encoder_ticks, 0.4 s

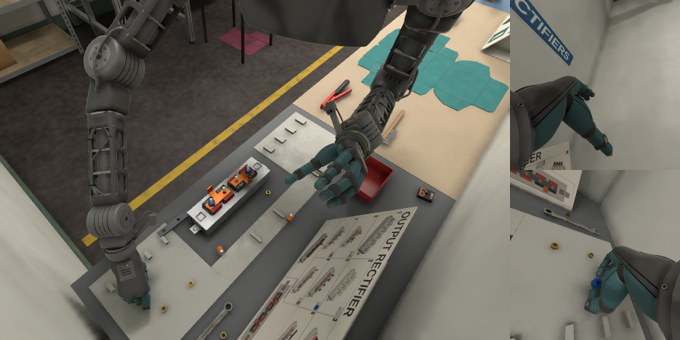R joints 48 31 -77 54 81 -26 -23, 628 -215 -4, 1 0 -100, 81 59 1, 17, tips 17 25 106, 17 69 108, 6 44 74, -10 40 66. L joints -25 3 -15 134 35 0 4, 460 93 395, 77 -62 -15, -50 -44 -75, 96, tips 15 12 123, 21 -106 124, 4 -106 125, -13 -107 122. Torso joints 488. Base. Camera 745 87 805, -56 -16 -81, -30 95 3
2597,2404,1171,2665,2967,1755,1791,17,17,25,106,17,69,108,6,44,74,-10,40,66,1767,2084,1879,3573,2451,2046,2099,96,15,12,123,21,-106,124,4,-106,125,-13,-107,122,488,0,0,2048

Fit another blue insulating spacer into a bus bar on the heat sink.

2597,2404,1171,2665,2966,1755,1791,9,17,30,106,18,62,108,6,43,74,-10,40,66,1767,2085,1879,3573,2451,2046,2099,96,15,12,123,21,-106,124,4,-106,125,-13,-107,122,488,0,0,2048
